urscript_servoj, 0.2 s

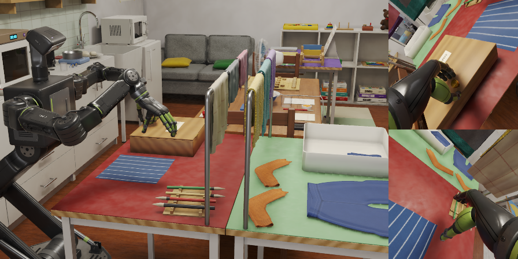R joints 88 29 -64 96 -123 97 -123, 555 -107 977, 0 0 -100, 100 0 0, 96, tips 15 -12 123, 21 106 124, 4 106 125, -13 107 122, -28 104 102. L joints 80 97 -73 134 86 -59 15, 358 323 884, 1 2 -100, -91 42 0, 42, tips 15 -20 124, 21 -76 125, 4 -78 125, -12 -79 122, -28 -80 109. Torso joints 290. Base. Camera 1073 -1753 1527, -22 93 -30, 97 22 -1
servoj([1.5366, 0.5061, -1.1113, 1.6709, -2.1458, 1.6985, -2.1534]) # right
rq_move(0) # right
set_thumb([0.015, -0.012, 0.123]) # right
set_index([0.021, 0.106, 0.124]) # right
set_middle([0.004, 0.106, 0.125]) # right
set_ring([-0.013, 0.107, 0.122]) # right
set_little([-0.028, 0.104, 0.102]) # right
servoj([1.4031, 1.6890, -1.2819, 2.3333, 1.4977, -1.0211, 0.2547]) # left
rq_move(143) # left
set_thumb([0.015, -0.020, 0.124]) # left
set_index([0.021, -0.076, 0.125]) # left
set_middle([0.004, -0.078, 0.125]) # left
set_ring([-0.012, -0.079, 0.122]) # left
set_little([-0.028, -0.080, 0.109]) # left
set_torso([0.290])
set_base([0.000, 0.000, 0.0000])

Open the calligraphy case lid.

servoj([1.3870, 1.6932, -1.2974, 2.3358, 1.4761, -0.9957, 0.2560]) # left
rq_move(135) # left
set_thumb([0.015, -0.016, 0.124]) # left
set_index([0.021, -0.077, 0.125]) # left
set_middle([0.004, -0.077, 0.125]) # left
set_little([-0.028, -0.079, 0.109]) # left
set_base([0.000, 0.000, -0.0002])
